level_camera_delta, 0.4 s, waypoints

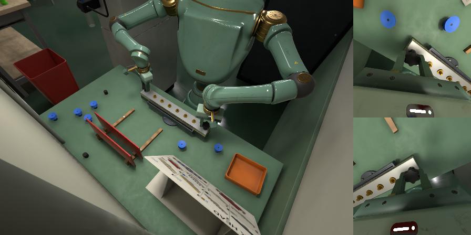R -156 699 707, -1 100 0, -57 0 82, 34. L 156 699 459, 0 100 1, -97 0 25, 34. Base. Camera 1657, 2 81 58, 100 -2 0

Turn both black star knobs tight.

R497500500498611500466 L498500498499610501490 B500500500
